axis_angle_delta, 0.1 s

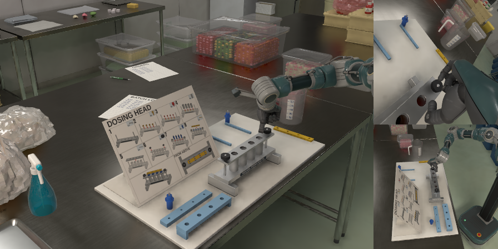R 396 -407 156, 0 -1 -100, -12 -99 1, 28, tips 16 17 107, 16 77 107, 6 43 74, -10 41 64, -22 40 58. Base. Camera 343 966 861, 22 -87 -45, -97 -24 -1

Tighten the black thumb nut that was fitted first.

position: 0.8 1.3 0.1; rotation: 0.01 0.00 1.00 10.0; gripper: 2.9; thumb: 0.0 0.0 0.0; index: 0.0 0.0 0.0; middle: 0.0 0.0 0.0; ring: 0.0 0.0 0.2; little: 0.0 0.0 0.0
base: 0.0 0.0 0.0
